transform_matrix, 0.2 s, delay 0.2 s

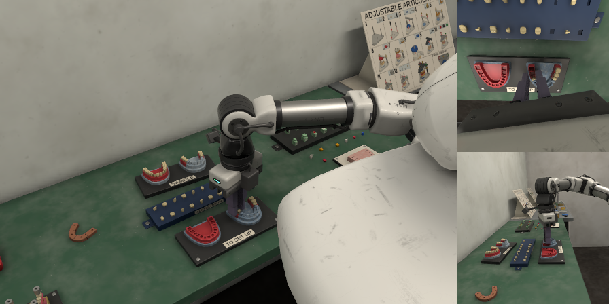R 611 87 42, 0 0 -100, 46 -89 0, 15. Base. Camera -19 338 689, 75 -28 -60, -36 -93 -1
matrix: 0.890 0.455 0.001 0.611 0.455 -0.890 0.000 0.087 0.001 0.001 -1.000 0.042; gripper: 0.015
base: 0.000 0.000 0.000

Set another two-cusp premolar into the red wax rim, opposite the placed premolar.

matrix: 0.890 0.456 0.001 0.611 0.456 -0.890 0.000 0.087 0.001 0.001 -1.000 0.060
